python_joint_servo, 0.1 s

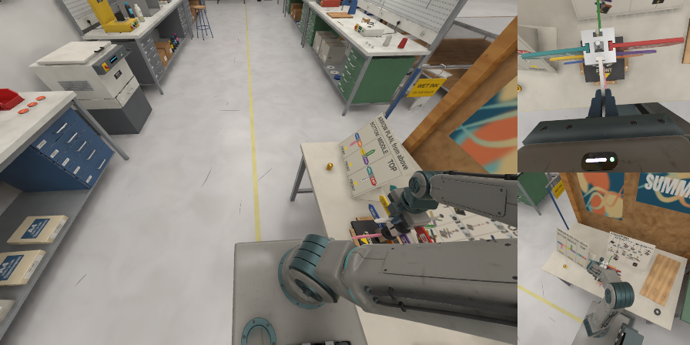R joints 130 26 77 137 -56 39 -102, 204 -333 264, 1 -20 -98, -100 0 -1, 5. Torso joints 590. Base. Camera -2 146 834, 60 -3 -80, -6 -100 0
arm.servo_j([2.271, 0.456, 1.337, 2.398, -0.969, 0.683, -1.781])
arm.gripper.move(0.005)
torso.move(0.590)
base.move(0.000, 0.000, 0.000)

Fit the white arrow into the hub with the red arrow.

arm.servo_j([2.236, 0.465, 1.296, 2.404, -1.001, 0.669, -1.754])
arm.gripper.move(0.000)
